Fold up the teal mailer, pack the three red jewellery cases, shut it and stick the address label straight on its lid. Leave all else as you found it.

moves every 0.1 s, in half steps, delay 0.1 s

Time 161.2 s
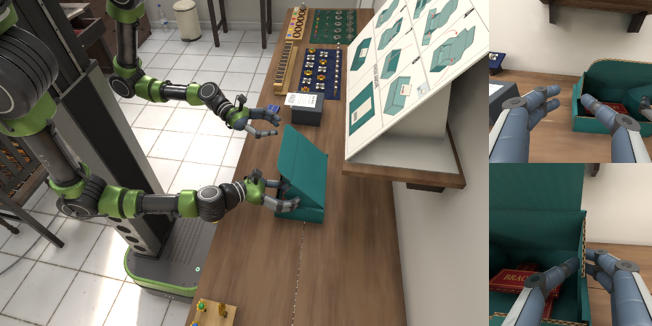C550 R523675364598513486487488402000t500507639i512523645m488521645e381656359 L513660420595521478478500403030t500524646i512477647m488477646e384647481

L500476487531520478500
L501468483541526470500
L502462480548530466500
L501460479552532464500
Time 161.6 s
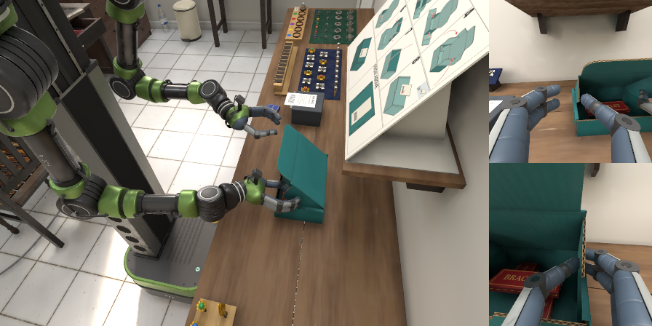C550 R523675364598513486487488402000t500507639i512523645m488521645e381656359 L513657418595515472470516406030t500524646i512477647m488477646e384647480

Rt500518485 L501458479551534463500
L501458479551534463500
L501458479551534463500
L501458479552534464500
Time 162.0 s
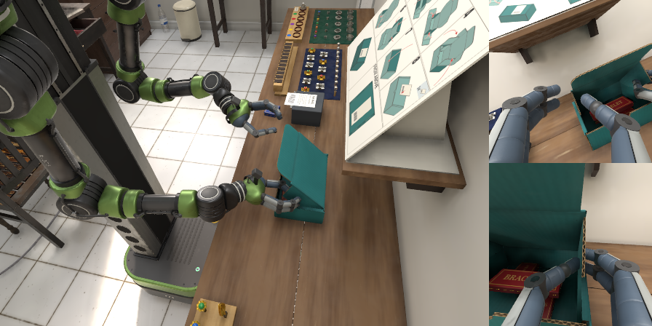C550 R523675364598513486487488402000t500507639i512523645m488521645e381656359 L513650414590505457461549422030t500524646i512477647m488477646e388649476

L501458479552536464500
L501458479552536464500
L503458478550536465500
L505458475550536465500
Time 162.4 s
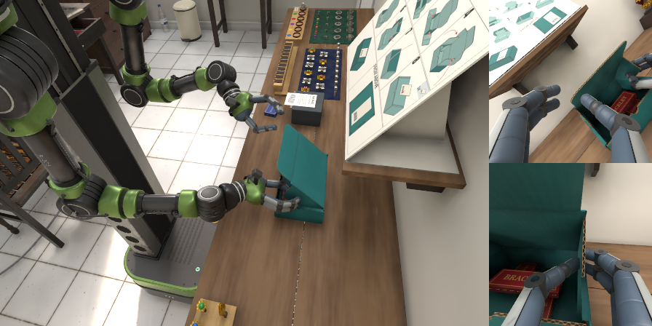C550 R523675364598513486487488402000t500507639i512523645m488521645e381656359 L513644410581502441461576448030t500524646i512477647m488477646e395652473

L507458470550536467500
L511458463553536468500
L519460441555532476500
L529466419554522485500
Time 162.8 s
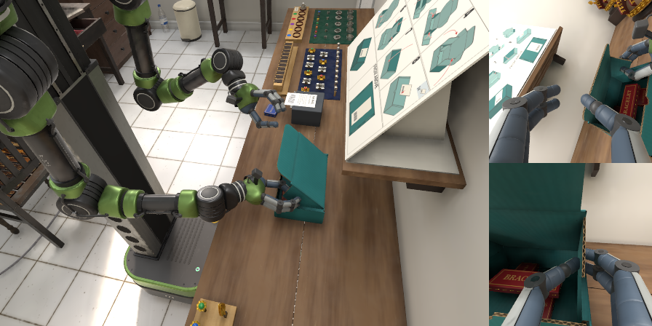C550 R523675364598513486487488402000t500507639i512523645m488521645e381656359 L514637405568506427470593480030t500524646i512477647m488477646e407655470

L543480392545500502500
L551496377532480515500
L546504382521468519500
L535506405514468517500
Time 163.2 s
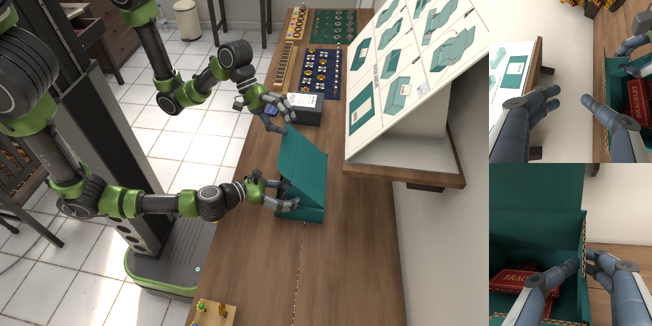C550 R524675364598513486487488402000t500507639i512523645m488521645e381656359 L519634392563522426473596506030t500524646i512477647m488477646e430656462

L511512444510476511500
L490522476505488509500
L479528499502496506500
L473532507502500506500
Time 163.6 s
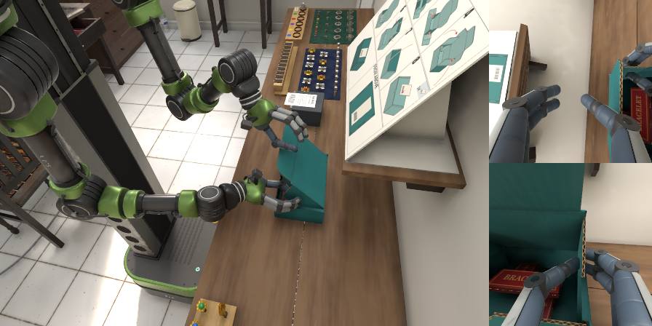C550 R524675364598513486487488401000t500507639i512523645m488521645e381655359 L524636378572534440463593509030t500524646i512477647m488477646e438655453

L471532507502500506500
L469534508502500506500
L473536507500500506500
L477540507501500510500
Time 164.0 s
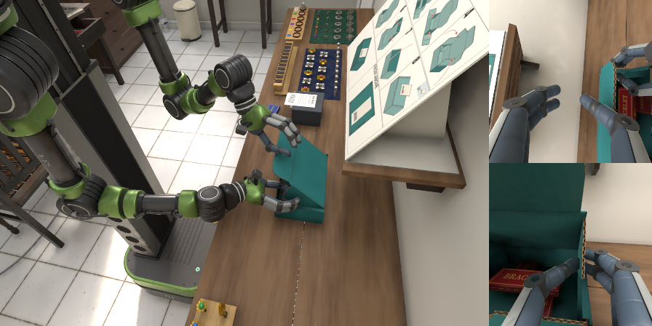C550 R523676364598514486487489401000t500507639i512523645m488521645e381656359 L520641379571537440460591510028t500522645i512477647m488477646e435656456

Rt500519484i500481495 L481542506502500512500t500503500
L487544504502500514500t500504500
L494544502503500516500t500505501
L504542501503500516500
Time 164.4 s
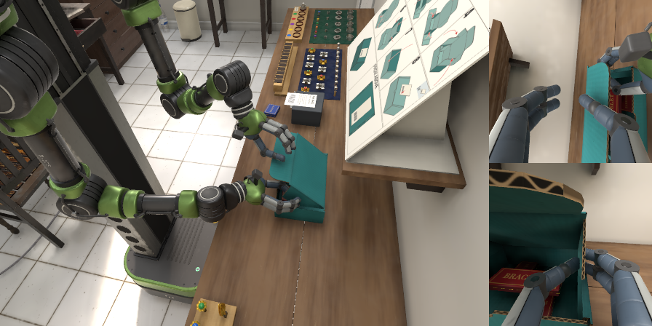C550 R523676364598514486487489401000t500507639i512522645m488521645e381656359 L517648379569542441455589510027t500521645i512477647m488477646e432656458

L514540498t500506501
L520540498
L526542496t500508502
L530542495501500502500
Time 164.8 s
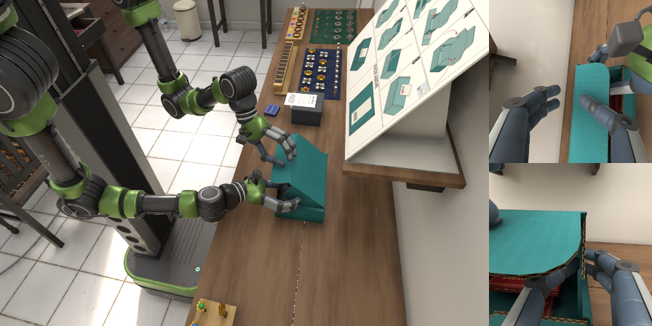C550 R524676364598514486487489401000t500507639i512523645m488521645e381656359 L518654379566547441449585512026t500520644i512477647m488477646e433656457

L532540494t500510503
L532538494t500511503
L530530495t500508502
L524522496t500504501
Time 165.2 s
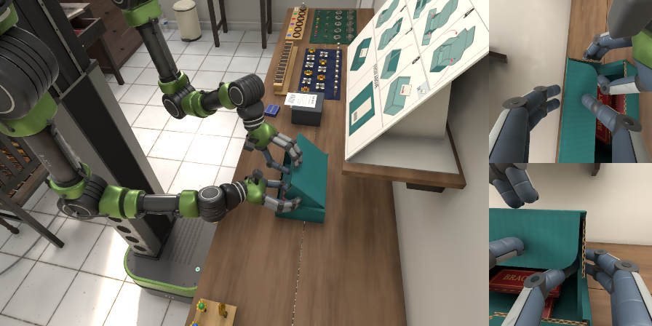C550 R524675364598514486487489401000t500507639i512523645m488521645e381656359 L522660378565549441448584512033t500527646i512477647m488477646e435656457

Lt500500501
Lt500498500
Lt500496500
Lt500496500
